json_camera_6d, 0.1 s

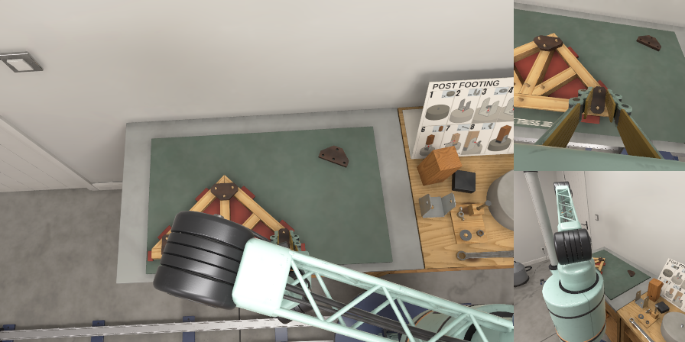R 86 213 1335, 1 -29 96, 100 -4 -3, 33. Base. Camera 1408, -4 -33 -94
{"arm": {"position": [0.086, 0.213, 1.335], "rotation": [-0.043, -0.958, -0.285, 0.999, -0.037, -0.026], "gripper": 0.033}, "base": [0.000, 0.000, 0.000]}

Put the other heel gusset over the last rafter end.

{"arm": {"position": [0.086, 0.213, 1.336], "rotation": [-0.043, -0.958, -0.284, 0.999, -0.037, -0.025], "gripper": 0.049}, "base": [0.000, 0.000, 0.000]}
